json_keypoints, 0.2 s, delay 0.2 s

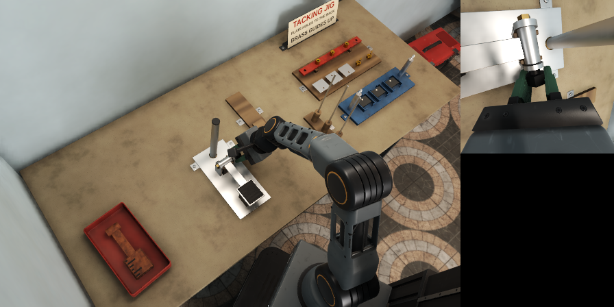R 460 -234 51, 50 15 -85, 82 -39 41, 25. Base. Camera 295 303 1088, 16 -45 -88, -88 -47 8
{"arm": {"points": [400.8, -252.5, 153.3, 441.8, -225.4, 41.6, 478.9, -243.0, 60.0]}, "base": [0.0, 0.0, 0.000]}

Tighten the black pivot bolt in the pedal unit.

{"arm": {"points": [416.0, -260.2, 158.6, 451.5, -229.4, 47.7, 469.0, -237.6, 52.9]}}
